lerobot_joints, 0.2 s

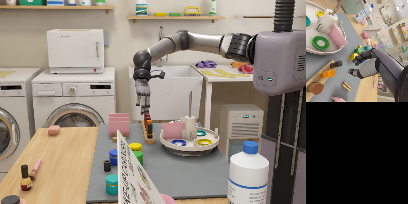R joints 113 79 56 104 -62 -47 -52, 473 -255 132, 9 -1 -100, 48 87 4, 19, tips 12 24 105, 20 55 106, 5 55 105, -8 34 55. Torso joints 834. Base. Camera 1142 750 486, -56 -79 -26, -82 58 1
{"j1.pos": 113.4, "j2.pos": 79.1, "j3.pos": 56.4, "j4.pos": 103.9, "j5.pos": -61.6, "j6.pos": -47.1, "j7.pos": -52.2, "grip.pos": 24, "thumb_x.pos": 12.4, "thumb_y.pos": 23.6, "thumb_z.pos": 104.9, "index_x.pos": 19.8, "index_y.pos": 55.3, "index_z.pos": 105.5, "middle_x.pos": 4.9, "middle_y.pos": 55.4, "middle_z.pos": 105.3, "ring_x.pos": -8.5, "ring_y.pos": 33.9, "ring_z.pos": 55.1, "t1.pos": 833.7, "forward.pos": 0.0, "left.pos": 0.0, "turn_left.pos": 0.0}

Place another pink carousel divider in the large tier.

{"j1.pos": 110.6, "j2.pos": 76.8, "j3.pos": 56.6, "j4.pos": 90.4, "j5.pos": -55.2, "j6.pos": -48.8, "j7.pos": -65.8, "grip.pos": 24, "thumb_x.pos": 12.5, "thumb_y.pos": 23.3, "thumb_z.pos": 105.0, "index_x.pos": 19.8, "index_y.pos": 55.7, "index_z.pos": 105.5, "middle_x.pos": 4.9, "middle_y.pos": 54.8, "middle_z.pos": 105.3, "ring_x.pos": -8.5, "ring_y.pos": 33.7, "ring_z.pos": 55.0, "t1.pos": 833.7, "forward.pos": 0.1, "left.pos": 0.0, "turn_left.pos": 0.0}
